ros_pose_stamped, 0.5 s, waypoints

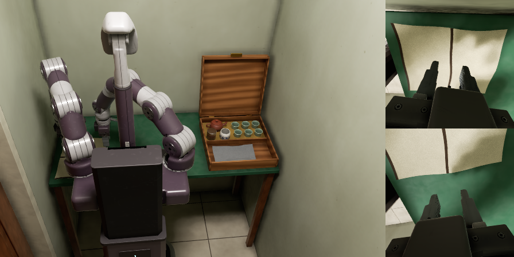R 382 131 109, 0 -1 -100, 100 -1 0, 40. L 385 313 108, 0 -1 -100, 99 -16 0, 40. Base. Camera -944 -53 1350, 74 -13 -66, -13 -99 6
right_pose: {position: {x: 0.3823, y: 0.1310, z: 0.1089}, orientation: {x: 0.710, y: 0.705, z: -0.001, w: 0.003}}
right_gripper: {position: 0.0398}
left_pose: {position: {x: 0.3855, y: 0.3134, z: 0.1081}, orientation: {x: 0.760, y: 0.650, z: -0.001, w: 0.004}}
left_gripper: {position: 0.0405}
base: {forward: 0.0000, left: 0.0000, turn_left: 0.000}

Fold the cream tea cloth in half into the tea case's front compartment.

right_pose: {position: {x: 0.3829, y: 0.1667, z: 0.1077}, orientation: {x: 0.709, y: 0.706, z: 0.002, w: 0.002}}
left_pose: {position: {x: 0.3862, y: 0.3378, z: 0.1079}, orientation: {x: 0.709, y: 0.705, z: -0.001, w: 0.002}}
base: {forward: 0.0000, left: -0.0001, turn_left: 0.000}
